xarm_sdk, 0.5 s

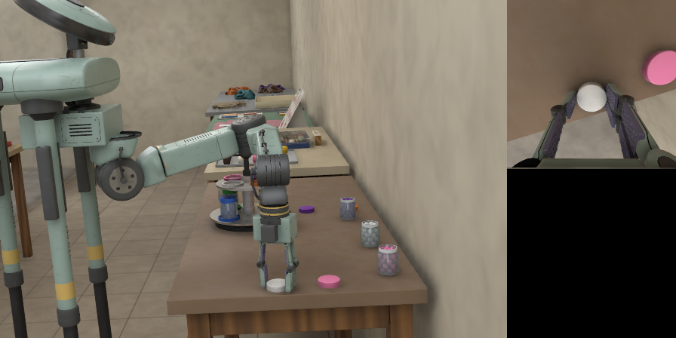R 613 -252 20, 0 0 -100, 94 -35 0, 48. Base. Camera 609 -1578 539, -3 98 -20, 100 2 -5
arm.set_servo_cartesian([613.3, -251.9, 19.6, -179.8, 0.1, 69.4])
arm.set_gripper_position(338)
base.move(0.0, 0.0, 0.0)

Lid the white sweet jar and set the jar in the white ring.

arm.set_servo_cartesian([618.1, -246.9, 38.8, -179.9, 0.1, 69.4])
arm.set_gripper_position(269)
base.move(0.0, 0.1, 0.0)
